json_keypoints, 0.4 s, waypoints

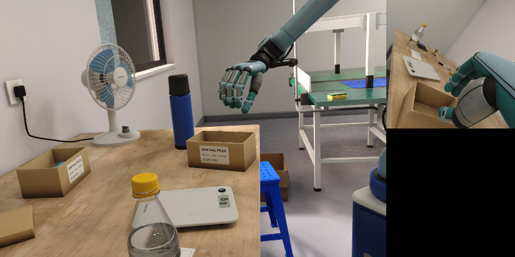R 550 315 882, -19 46 -87, -37 78 50, 30, tips 18 32 148, 25 80 149, 5 80 150, -15 80 145, -33 83 130. Camera -254 818 1062, 89 -38 -24, -42 -90 -10
{"arm": {"points": [572.6, 259.9, 985.7, 559.1, 295.7, 869.3, 540.4, 334.7, 894.1], "thumb": [17.5, 32.0, 148.2], "index": [24.9, 79.6, 149.2], "middle": [4.9, 79.6, 149.6], "ring": [-14.8, 80.4, 144.7], "little": [-32.9, 82.6, 129.9]}}

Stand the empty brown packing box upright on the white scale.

{"arm": {"points": [563.4, 297.7, 962.4, 581.3, 328.7, 845.1, 544.3, 359.7, 858.4], "thumb": [17.5, 31.9, 148.2], "index": [24.9, 79.8, 149.3], "middle": [4.9, 79.8, 149.7], "ring": [-14.8, 81.1, 144.7], "little": [-32.8, 82.2, 129.9]}}
